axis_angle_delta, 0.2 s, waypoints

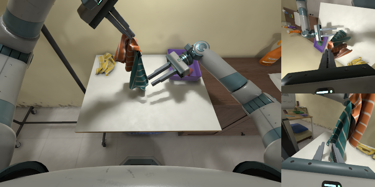R 516 -55 980, -38 85 -37, 91 40 0, 31. L 560 39 1189, 27 -51 -82, -38 72 -57, 2. Base. Head 0 56. Camera 128 0 1446, 56 0 -83, 0 -100 0

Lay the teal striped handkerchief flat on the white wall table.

right position: -1.1 2.3 -1.0; rotation: -0.30 -0.59 0.75 0.4; gripper: 3.4
left position: 0.0 -0.1 0.1; rotation: 0.22 -0.76 -0.62 0.1; gripper: 0.0
base: 0.0 0.0 0.0
head: 0.1 -0.2
